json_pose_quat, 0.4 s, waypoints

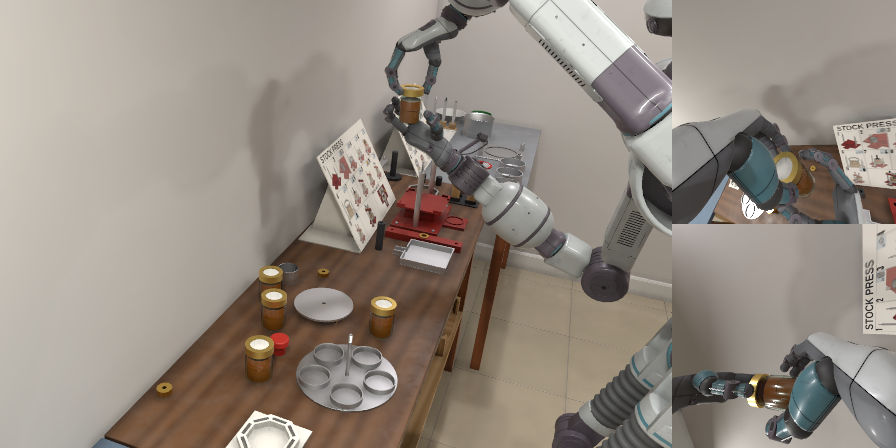R 618 -207 444, 24 67 70, 94 -34 1, 80, tips 21 7 153, 34 108 154, 9 108 154. L 621 -202 506, 1 -1 -100, -85 -53 0, 49, tips 22 -22 153, 35 -91 155, 9 -92 154. Base. Camera 307 1305 862, 27 -86 -43, -94 -33 7
{"right": {"position": [0.618, -0.207, 0.444], "rotation": [0.528, -0.313, -0.224, -0.757], "gripper": 0.080, "thumb": [0.021, 0.007, 0.153], "index": [0.034, 0.108, 0.154], "middle": [0.009, 0.108, 0.154]}, "left": {"position": [0.621, -0.202, 0.506], "rotation": [0.005, 0.875, -0.485, 0.005], "gripper": 0.049, "thumb": [0.022, -0.022, 0.153], "index": [0.035, -0.091, 0.155], "middle": [0.009, -0.092, 0.154]}, "base": [0.000, 0.000, 0.000]}

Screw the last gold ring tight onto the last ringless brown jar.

{"right": {"position": [0.617, -0.210, 0.446], "gripper": 0.061, "thumb": [0.022, 0.019, 0.153], "index": [0.034, 0.096, 0.154], "middle": [0.009, 0.097, 0.154]}, "left": {"position": [0.621, -0.201, 0.507], "gripper": 0.034, "thumb": [0.026, -0.057, 0.144], "index": [0.031, -0.074, 0.151], "middle": [0.008, -0.076, 0.150]}}
